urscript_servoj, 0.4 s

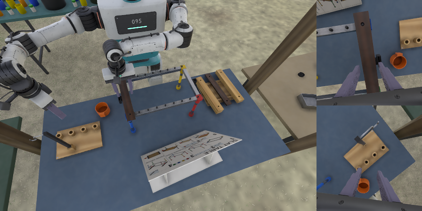R joints 90 64 -71 85 88 -109 68, 474 -433 253, -1 0 -100, -74 -68 1, 46. L joints 99 -11 -86 69 97 -95 83, 416 -130 229, 0 0 -100, 5 -100 0, 56. Torso joints 387. Base. Camera 880 -90 854, -48 15 -86, 25 97 3
servoj([1.5637, 1.1177, -1.2384, 1.4750, 1.5380, -1.9047, 1.1794]) # right
rq_move(163) # right
servoj([1.7195, -0.1943, -1.4969, 1.1970, 1.6943, -1.6621, 1.4518]) # left
rq_move(143) # left
set_torso([0.387])
set_base([0.000, 0.000, 0.0000])

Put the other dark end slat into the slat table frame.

servoj([1.5668, 1.1160, -1.2376, 1.4737, 1.5384, -1.9085, 1.1798]) # right
servoj([1.7621, -0.0255, -1.4780, 1.3928, 1.7484, -1.6852, 1.4872]) # left
set_torso([0.385])
set_base([0.000, 0.000, 0.0001])
